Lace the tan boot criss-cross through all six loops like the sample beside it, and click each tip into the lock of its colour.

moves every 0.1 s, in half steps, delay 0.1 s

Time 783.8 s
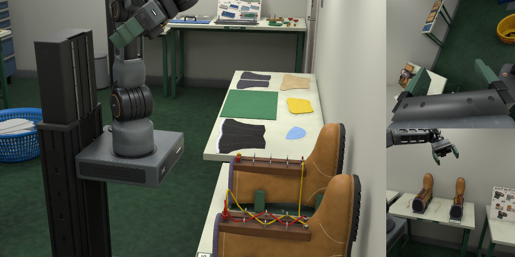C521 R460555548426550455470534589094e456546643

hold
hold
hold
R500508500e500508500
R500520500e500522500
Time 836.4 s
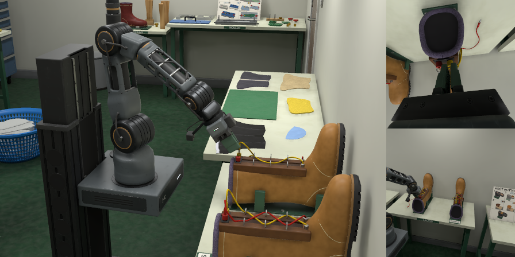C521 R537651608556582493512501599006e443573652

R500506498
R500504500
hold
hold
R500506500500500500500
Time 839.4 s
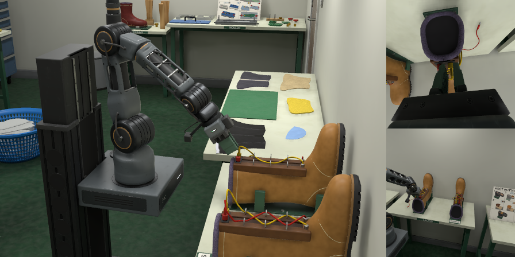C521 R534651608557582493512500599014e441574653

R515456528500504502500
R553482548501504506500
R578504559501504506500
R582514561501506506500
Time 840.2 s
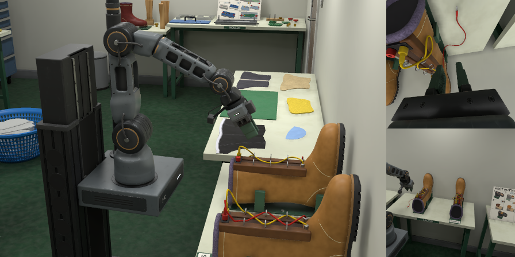C521 R556649628549586490519500598024e457572645

R533594526503506506500
R517604512504504504500
R504604502502504504500
R500596500502504504500
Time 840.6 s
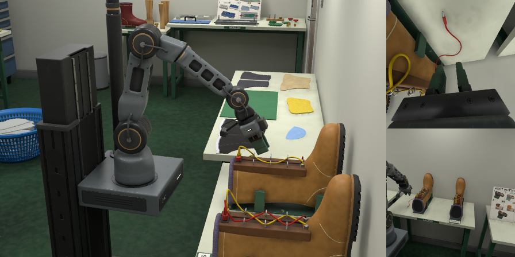C521 R562666633545589489523500597024e470574644

R498574500
R498550500500502502500
R498524500
hold
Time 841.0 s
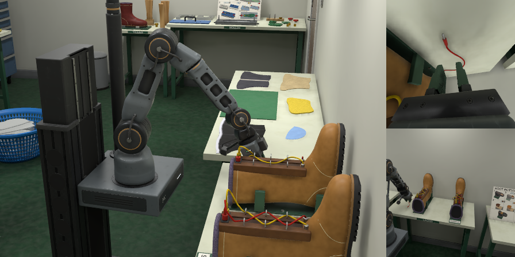C521 R562683633543590488526500597024e482577643

hold
hold
R500500498
hold
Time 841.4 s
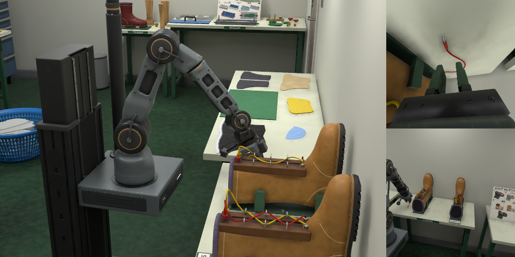C521 R562683633543590488526500597024e482577643

hold
hold
R498514500502500502496
R498528500502500504500
R498538500502500504500
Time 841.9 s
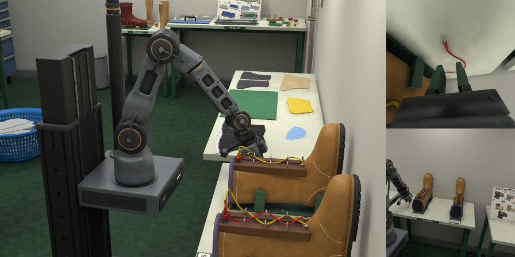C521 R562684632542590489526500597024e482578643

R496538500502500504500
R496532500
R498522500
R498512500
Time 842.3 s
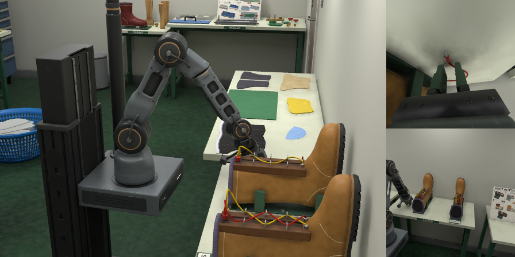C521 R561692632540591489526500597020e488580642

R500506500
R500504500
hold
R500502500500500502500
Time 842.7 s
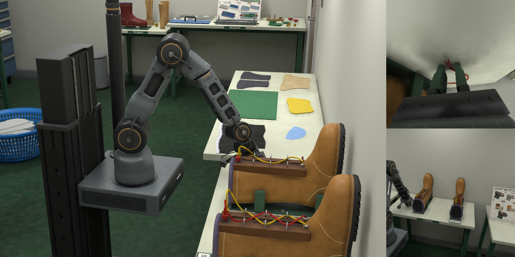C521 R561693632540591489526500597020e489581642

hold
hold
R500502500500500500480
hold
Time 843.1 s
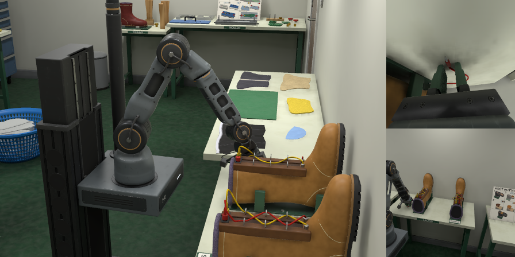C521 R561693632539591489526500597020e489581642

hold
hold
hold
hold
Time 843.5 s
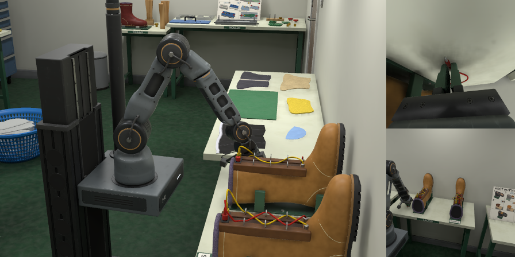C521 R561693633539591490526500597006e489581642

hold
hold
R500482500500498500500
R502460500500498498500
R506436503500498496500
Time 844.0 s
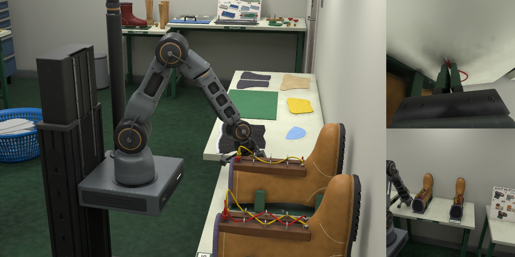C521 R561691633540591490525500597006e488580642

R512424501498496496500
R520414500499494494500
R528408497499492492500
R539406492499492492500
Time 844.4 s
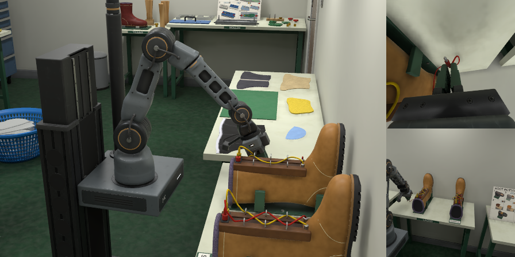C521 R565674633544590491522500598006e478576643

R548406487499492492500
R551414477499492490500
R550424465497490490500
R547440451497490490500
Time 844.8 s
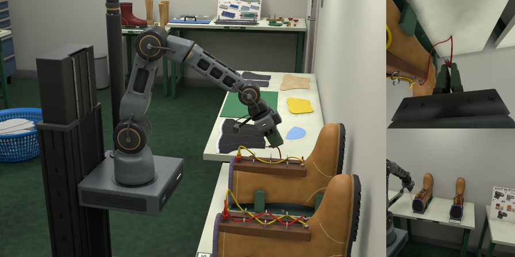C521 R576653628551586493514499599006e474575642

R545456438499492490500
R540470428499492490500
R532478421499494492500
R519486416499496492500
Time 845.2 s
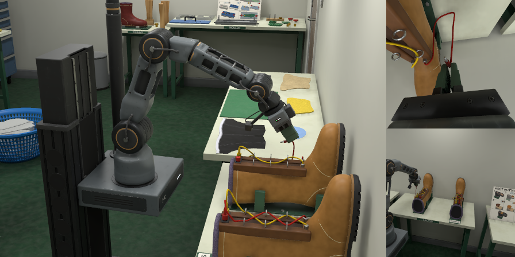C521 R584646615556583496509499600006e477576639

R505496416499496494500
R495502417
R492504421498498498500
R494506425
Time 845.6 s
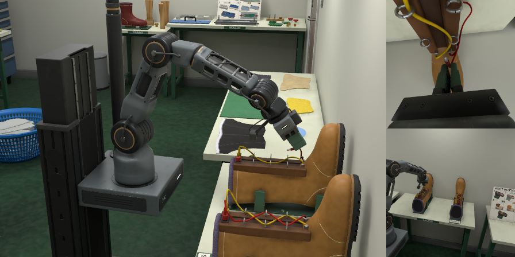C521 R584645597559580497506499600006e481578633

R495508433
R501516472
R505520511
R507524527
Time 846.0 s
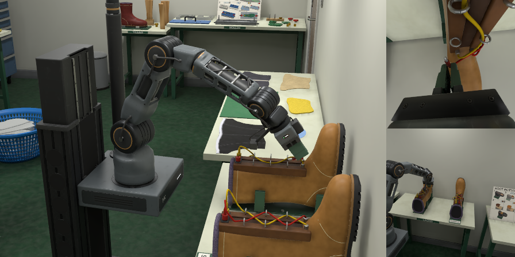C521 R584647587560580497506500600006e484580628

R504522521500498500500
R503514510
R500506502500500500500
hold
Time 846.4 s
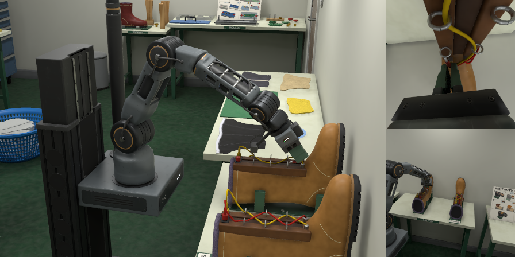C521 R585651591560580497505500600006e485580629

hold
hold
R502504502
R504508504
R500508502
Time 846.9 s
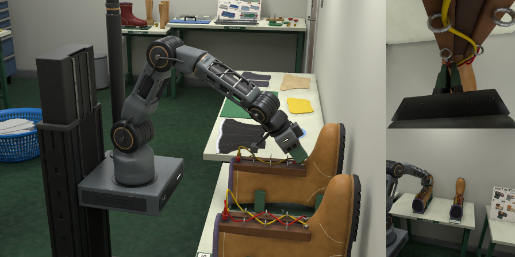C521 R585652591560580497505500600006e485580629

R494504499500500502500
R488502499500502504500
R486504501499502508500
R486508501501502514500
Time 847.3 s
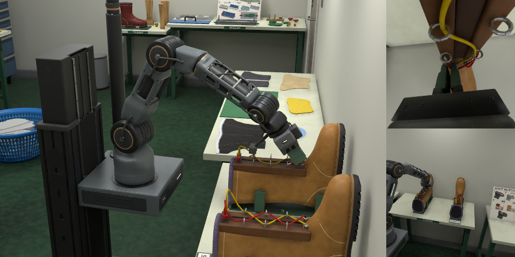C521 R583653591558581496506500600006e485580629

R488510501502504520500
R492510499503504526500
R496508498503506530500
R498508498501506526500
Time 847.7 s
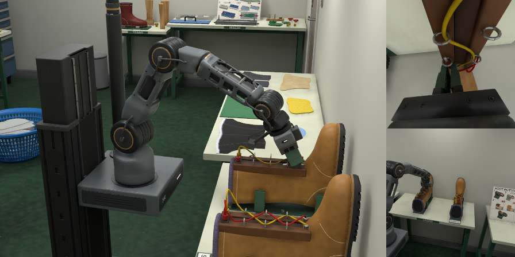C521 R581655591544590497509500600006e486581629

R498506500500504520510
R498502500501502510507
R500500500500500504500
hold
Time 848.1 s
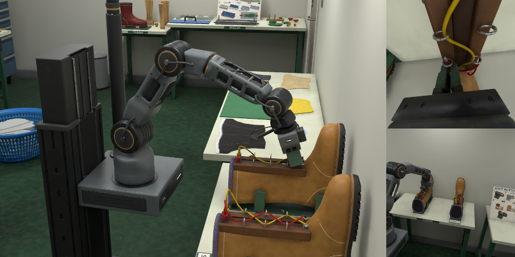C521 R581656591533594496511500599006e491584628

hold
hold
hold
hold
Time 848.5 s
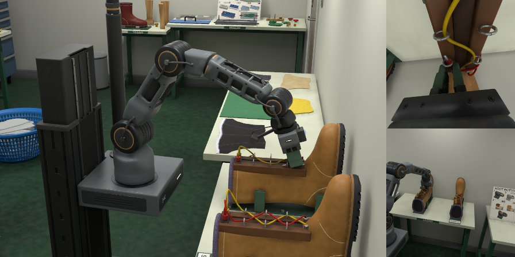C521 R581656591532595496511501599013e491584628

hold
hold
R500498500
R500490500
R502480500502500504503
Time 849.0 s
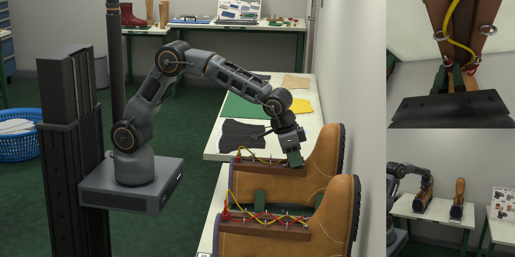C521 R581656591532595496511501599013e491584628

R498478500501500510500
R492482499502500518500
R476490501503500526500
R460500502504500535500
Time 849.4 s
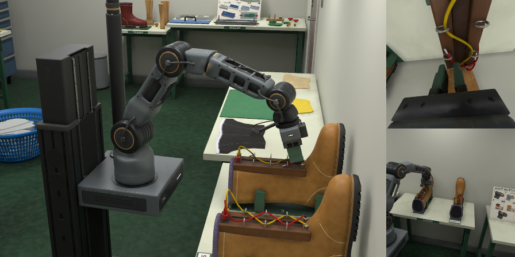C521 R580652591525597497511500599016e492584627

R449506505504502539500
R449506505502502538500
R462510502501500528500
R480516500502500516500
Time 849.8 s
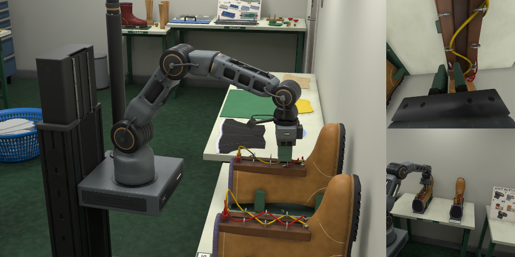C521 R570652592499600500511500599016e495586627

R494522499501500508500
R502522500
R502516500
R502508500
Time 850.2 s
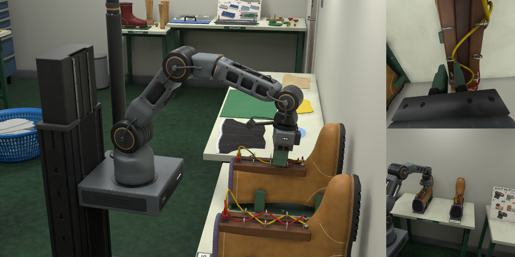C521 R568656592491600500511501599016e497588626

hold
hold
R500500500500500500484
hold
hold
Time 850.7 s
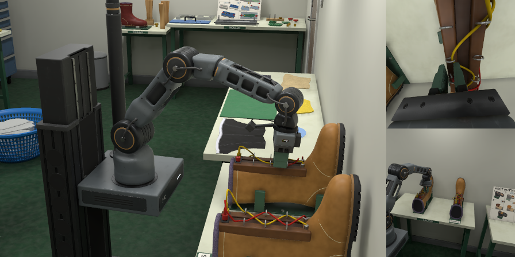C521 R568657592491600500511501599016e497588626

hold
hold
hold
hold
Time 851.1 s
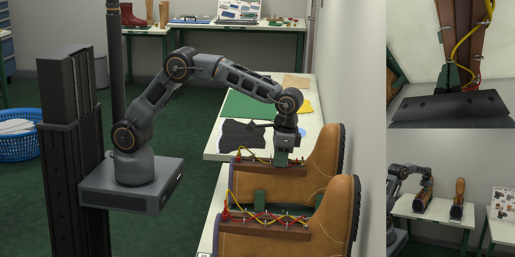C521 R568657592491600500511501599003e497588626

hold
hold
R500498500503506510500
R500494504504512523500
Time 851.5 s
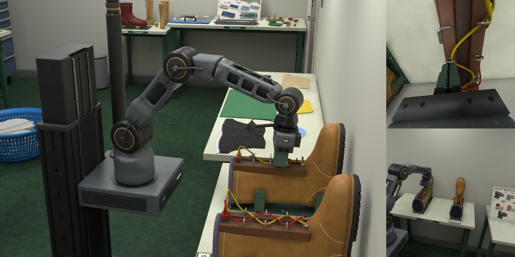C521 R568657592491600501512500599003e497588626

R499492506505520531500
R497490510507528533500
R497490512509538529500
R494490515508546523500
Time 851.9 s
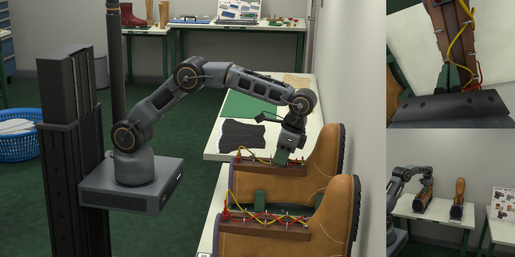C521 R568655594468594511532500595003e507597622

R492488521507552513500
R491488525504554504500
R494490534496554496500
R502494540489552489500
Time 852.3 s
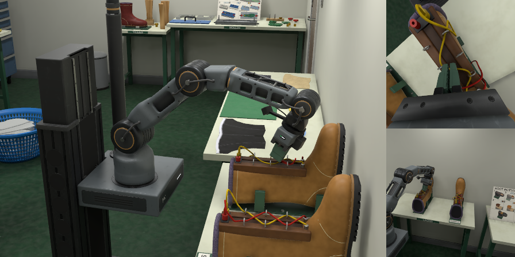C521 R566653599471592525566501575003e504595622

R506496541485552486500
R506498539485554486500
R506500541483552488500
R508502543479552488500
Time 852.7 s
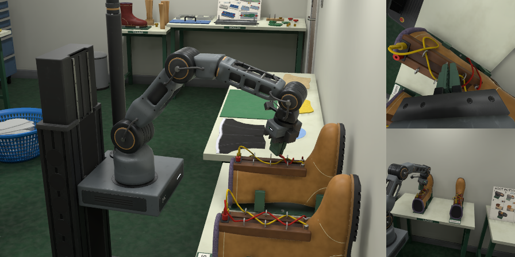C521 R568652607487596523588501547003e498588627

R508504541479548490500
R506508537479542492500
R506512519483528494500
R506514499484514496500
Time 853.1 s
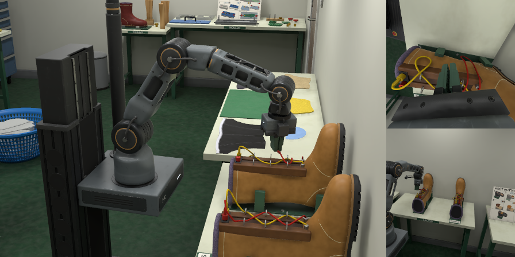C521 R569654615498600509599500516003e491583634

R504518484486506499500
R502518482490502499500
R501512488494502499500
R501506494496502500510
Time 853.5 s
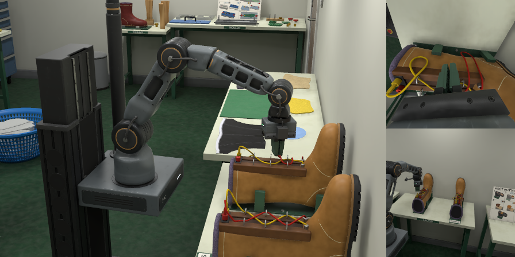C521 R570657613500600501599500512003e491582634

R502504500498500500500
hold
R500502500
hold
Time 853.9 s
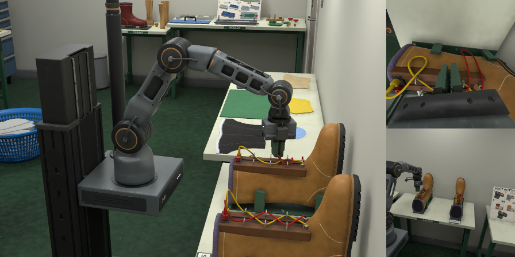C521 R570658612500600499599500511010e492583635

hold
R500498498
R503486488496500500500
R505476474490500499500
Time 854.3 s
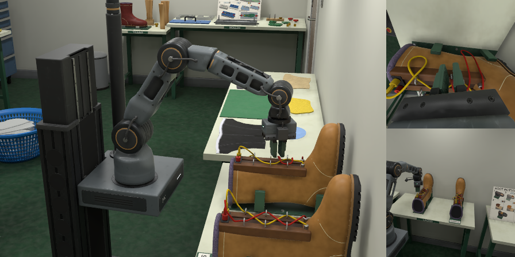C521 R570657611500600498599500512013e492583634

R507474456476500495500
R506480440462500494500
R506486444462500496500
R504490458470500497500
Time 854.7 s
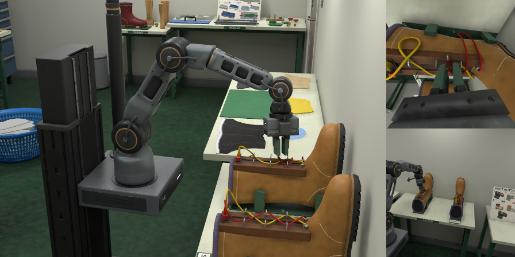C521 R571653602503598479599500512013e491582634

R504494478482500498500
R501498492
hold
hold
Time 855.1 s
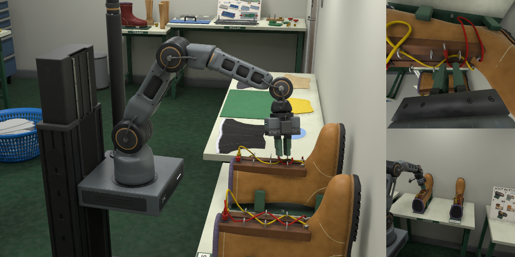C521 R572652598504595469599500512013e491582635

hold
R500502504490502499500
R497504508482502498500
R497504512476502495500
R497504510474504495500
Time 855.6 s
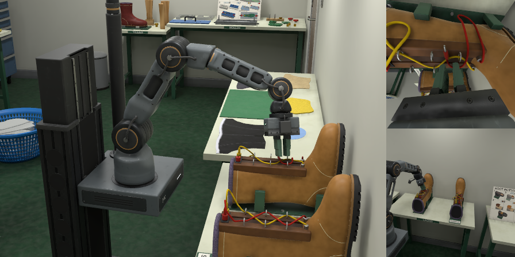C521 R571652598504593463599500511013e490582636

R497508508480504498500
R500512504490502499500
R500512500496500500500
R500508500
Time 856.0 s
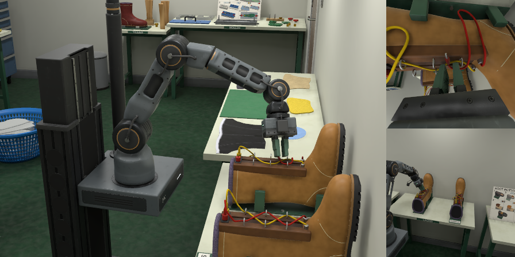C521 R571654600505587450600500509013e490581639

hold
hold
R500500500500500500487
hold
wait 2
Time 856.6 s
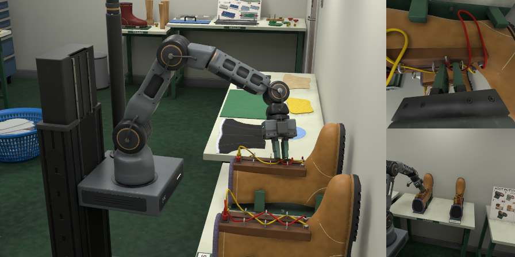C521 R571655600505586450600500509013e490581639

hold
hold
hold
hold
R501486508500492500500
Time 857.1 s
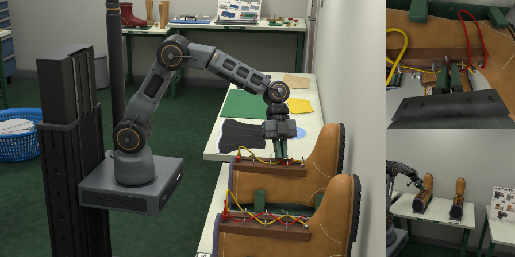C521 R571655600505586450600500509006e490581639

R502474516500484500500
R505474525500472500500
R509484527500460500500
R510492519500454500500
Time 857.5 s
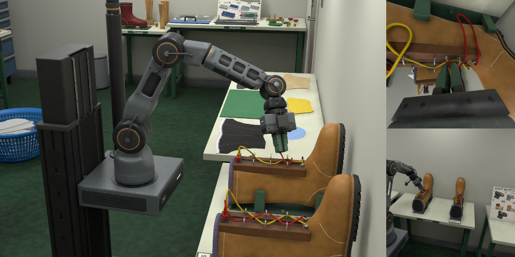C521 R572651604513586451597500524006e487580640

R507496507500452500500
R505500488500450502500
R502502478500450502500
R501502472500452500500
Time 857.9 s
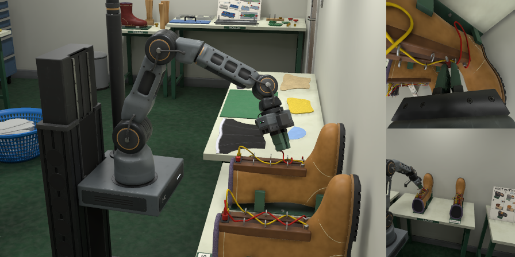C521 R573650604529586459582500558006e481577640

R501506474500458500500
R500510480498468500500
R499516488498480500500
R500512496500490500500
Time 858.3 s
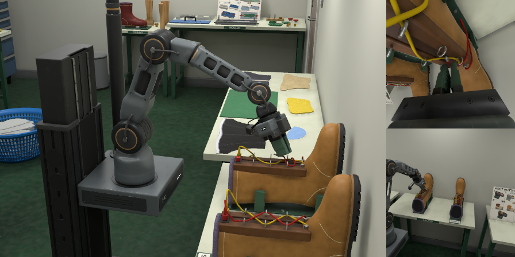C521 R573652599539586468563500578006e478576638

hold
hold
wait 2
R496504504500498502500
R491506507502496504500
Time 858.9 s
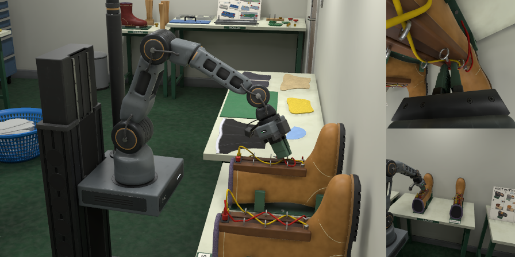C521 R573653599540586469561500579006e479577637

R489506509503494506500
R489504509505490509500
R491506511507484513500
R493506511510478519500
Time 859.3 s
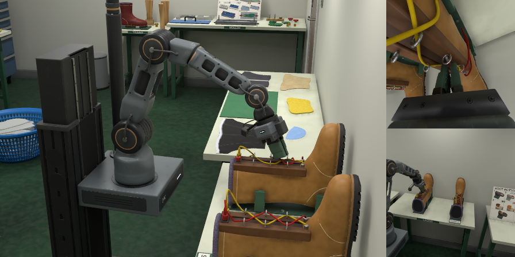C521 R571654601537589474556501583006e478576637

R497510512513470526500
R499510510515464530500
R499508508511468525500
R499504506508478519510
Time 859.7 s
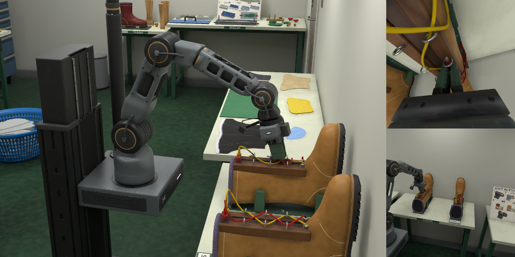C521 R570656604522597491533501594006e484579634

R500502504505488511506
hold
hold
hold
